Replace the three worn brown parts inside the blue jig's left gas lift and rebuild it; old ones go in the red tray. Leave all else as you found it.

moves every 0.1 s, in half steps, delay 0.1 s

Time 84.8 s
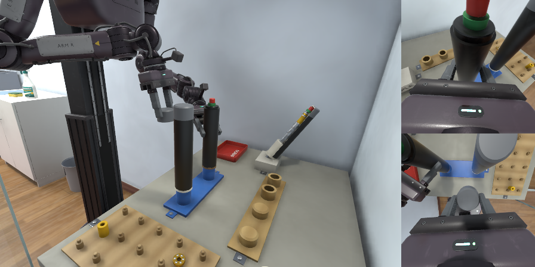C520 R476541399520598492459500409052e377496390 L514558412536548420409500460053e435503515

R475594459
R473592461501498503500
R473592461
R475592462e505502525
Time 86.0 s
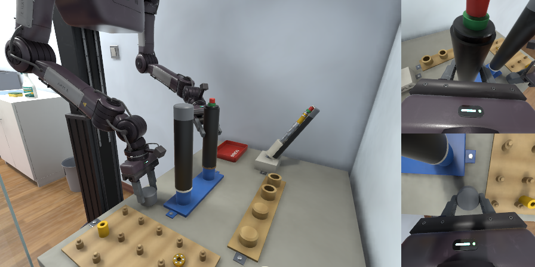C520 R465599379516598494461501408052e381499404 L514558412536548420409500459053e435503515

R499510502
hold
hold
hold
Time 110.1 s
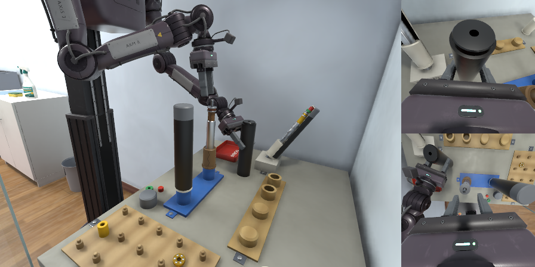C520 R509524414513599494461500408044e419502397 L551574425553559439424500435053e457501508

R511544502507504514500
R503546499506500509500
R501536498504500505500
R498522499502500504500
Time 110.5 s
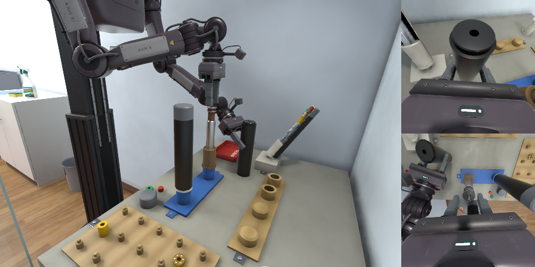C520 R513532415502600499458500409044e426501403 L551574425553559439424500435053e458501507

hold
hold
hold
R496498499500500500460 L493498503
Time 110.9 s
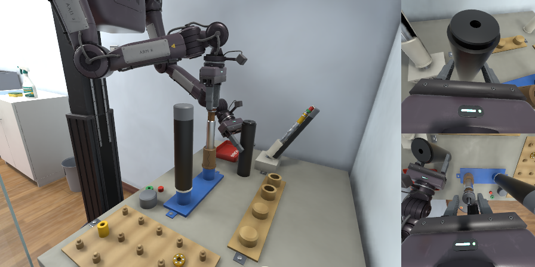C520 R514535415500600500457500409044e426501404 L551576425552560439424500435066e458501507

R498498499500500500460
R500498500500500500460
hold
R497498501500500500460
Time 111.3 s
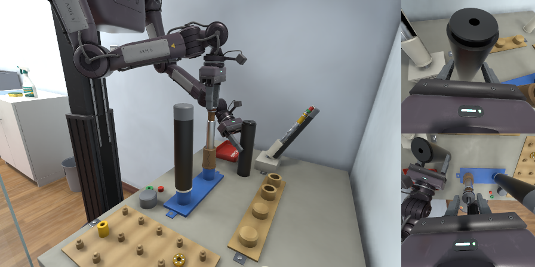C520 R513535415500600500458500409041e426501404 L550576426552560439424500435066e458501507

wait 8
R498498499
hold
hold
hold
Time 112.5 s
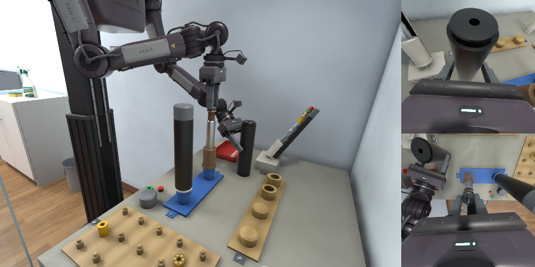C520 R513535414500600500458500409030e426501404 L550576426552560439424500435066e458501507

R497486501
R497468501 L497498501
R496450499e512496508 L492494509
R489442498498500499500e507498512 L483486518498500499500
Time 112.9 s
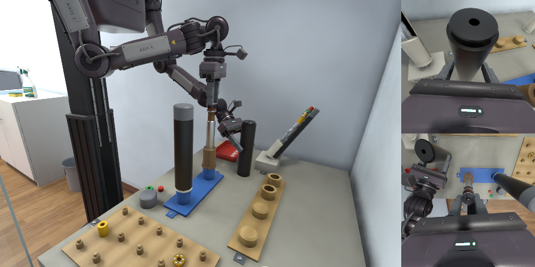C520 R513530414500600500457500409030e426500403 L550576426552560439424500435066e458501507

R467456495497500493500 L468476537
R443480491495500489500 L452466550500500500474
R418496486491498484500 L441454549502502501500
R404506482491498482500 L433444539503506502500
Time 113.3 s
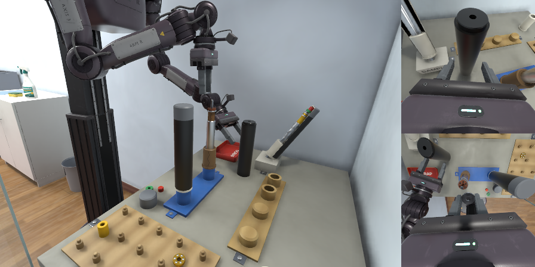C520 R505523413506600497458500409030e421502403 L542570434552560439424500435066e449502516

R404520479492498483500 L431436514507510504500
R412536480494498487500 L435430490510512507500e464494524
R438564485 L434430480512514508500
R465588488501500503500 L433430477512516508500
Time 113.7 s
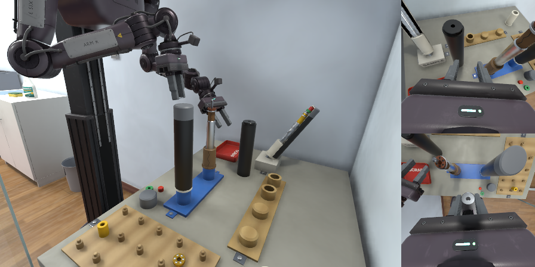C520 R485529408518598492459500409030e393501391 L527556436545565439419500441040e437501527

R487600491503500507500 L435430478512516508500
R498602496504498508500 L437430479512514508500
R499602497503498509500 L442436475512512508500
R499602494503500509500 L453444466508512506500
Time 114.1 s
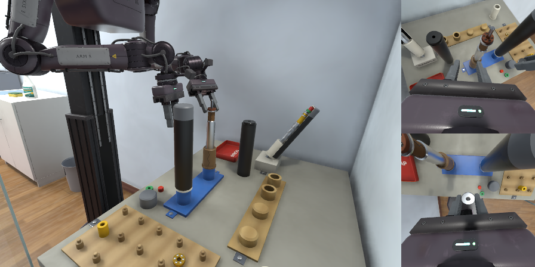C520 R482552407513599495460500408030e386499393 L513540431534573441413500450040e433500529

R500602493504500508500 L480464451505508503500
R501602496506498509500 L507486440503504502500
R501602496505498511500 L520498438
R502600497503500509500 L523502448
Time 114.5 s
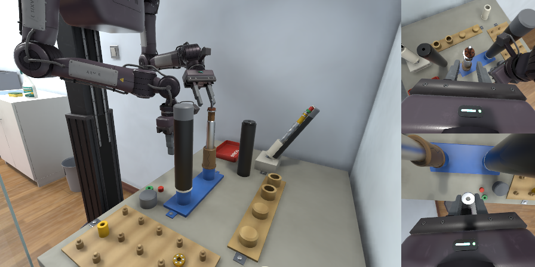C520 R482576405505600498461500408030e390501399 L510534420529576442411500455040e437502521

R499596497503500507500 L516502465
R498588499 L509500479500500500460
R497574501500500500500 L501500491
R497556501
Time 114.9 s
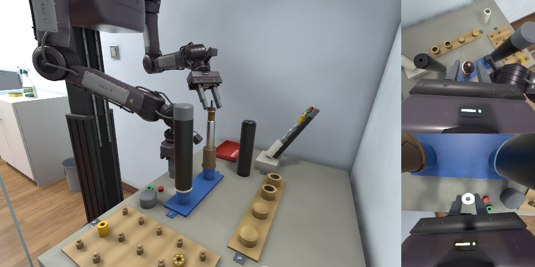C520 R483597404500600500461500408030e400503401 L514535413529577443411500455040e444503514

R497538501500500500500
R499522502500500500514
R499510502
hold
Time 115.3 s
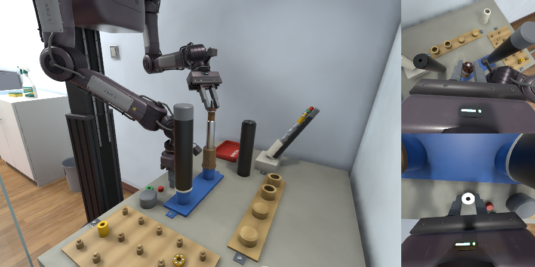C520 R483604405500600500461500408030e405503402 L514535413529577442411500455024e444503514

hold
R498498499
hold
hold
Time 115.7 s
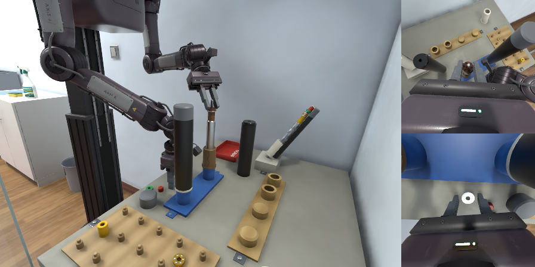C520 R483605404500600500461500408044e405503402 L514535413529577442411500455024e444503514

hold
R499486502 L499484502
R499468502 L499466502
R497442501 L497450501
R497420501 L499440504
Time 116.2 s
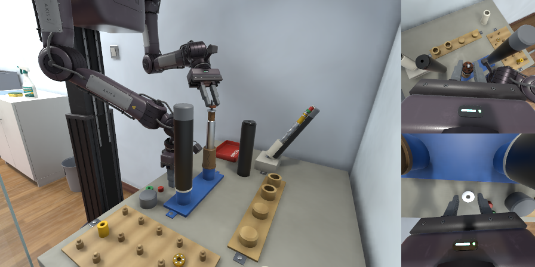C520 R483602404500600500461500408044e403503402 L514532413529577442411500455024e443503513

R498406503498500496500 L506448521501494498500
R497400505496502492500 L517468543500484500500
R497396508497504491500 L533490570500474500500
R497396508497504491500 L544510589500468500500
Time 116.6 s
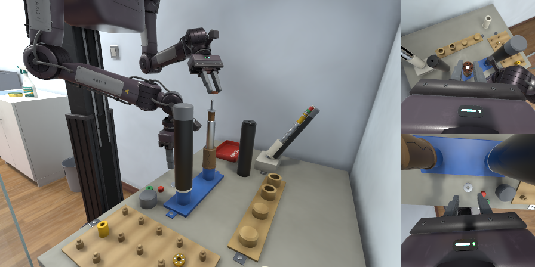C520 R483582405504600498460500408044e394502400 L516521417532577444414500450024e441503510

R497396508494502491500 L546528596500468500500
R497396508494502491500 L545542590500472500500
R497396508497504491500 L541560578498478499500
R497396505497504491500 L535578562501484498500
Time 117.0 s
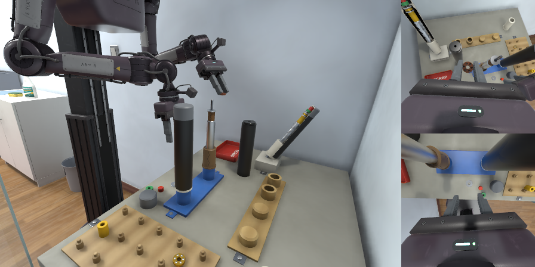C520 R482558406511599495458500409044e387500395 L526527438544577453428499431024e438502522

R498396503494504491500 L529590551501490498500
R504398505496504492500e518500473 L525596541
R522406510499504497500e545514504 L524598536
R546420514501504503500e580522527 L523598534
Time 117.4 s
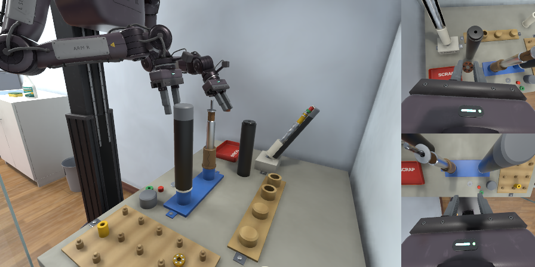C520 R482535407518598491455500411044e387499387 L533547449548576457433500425024e438500530

R571448516503506509500 L524598536
R589472518509508516500 L524598536500498500500
R592484521511506517500 L520598531
R584492518511504517500 L515596524
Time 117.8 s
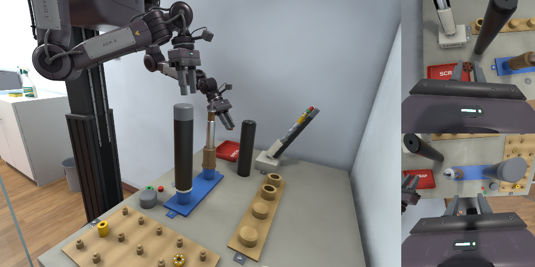C520 R497523411511599494451500413044e409503396 L539569457548576457434500425024e442500530

R563506513508504513500 L509592518
R542518509504504508500 L504588512
R518532502 L498576506
R501542498 L498560503
